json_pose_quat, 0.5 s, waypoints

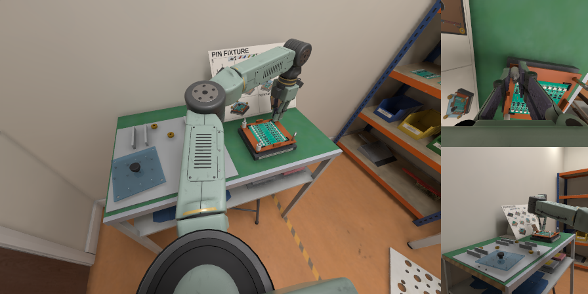R 751 -361 68, 0 0 -100, -96 -26 0, 15. Base. Camera 233 -15 503, 66 -13 -74, -19 -98 0
{"arm": {"position": [0.751, -0.361, 0.068], "rotation": [0.001, -0.795, 0.607, -0.001], "gripper": 0.015}, "base": [0.000, 0.000, 0.000]}

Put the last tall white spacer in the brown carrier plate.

{"arm": {"position": [0.750, -0.360, 0.112], "rotation": [0.000, -0.795, 0.607, 0.000], "gripper": 0.026}}
